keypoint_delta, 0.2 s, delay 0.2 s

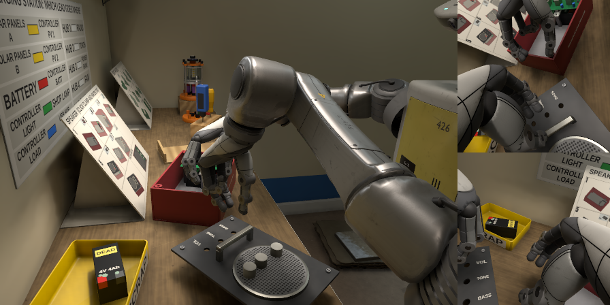R -35 313 649, -1 92 -38, -99 -7 -14, 43, tips 14 21 135, 25 80 136, 7 81 136, -11 43 71. L 16 304 522, 16 97 -16, 70 -23 -67, 27, tips 15 -29 135, 26 -73 136, 7 -72 136, -11 -44 71. Base. Camera 1271, 1 36 93, 100 -2 0

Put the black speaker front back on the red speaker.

R502531426499495487500493485t500500500i500499500m500499500r500500500 L500520490507498496500501501t500500500i500500500m500500500r500500499 B500500500
